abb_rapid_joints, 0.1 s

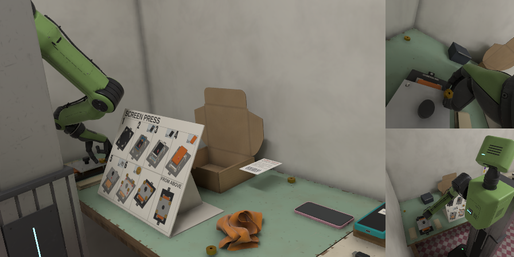R joints -25 36 103 -99 126, 218 -462 52, -1 -6 -100, -44 -90 6, 25, tips 15 28 124, 24 68 125, 6 68 125, -10 41 61. Torso joints 813. Base. Camera -1056 349 528, 67 -70 -26, -74 -67 -10
MoveAbsJ [-24.5,36.1,102.6,-98.7,125.6], vmax, fine, tool0;
g_MoveTo 25.1;
Set_thumb [15.4,27.8,123.9];
Set_index [23.8,68.2,125.4];
Set_middle [6.5,67.5,125.1];
Set_ring [-10.0,41.4,60.8];
Set_torso [812.6];
Set_base [0.0,0.0,0.0];

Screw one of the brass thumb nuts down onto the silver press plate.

MoveAbsJ [-36.0,43.1,107.9,-79.0,112.3], vmax, fine, tool0;
g_MoveTo 26.4;
Set_thumb [15.4,26.4,123.9];
Set_index [23.7,67.7,125.4];
Set_middle [6.5,67.6,125.0];
Set_ring [-10.0,40.3,65.3];
Set_base [-0.1,0.0,0.0];
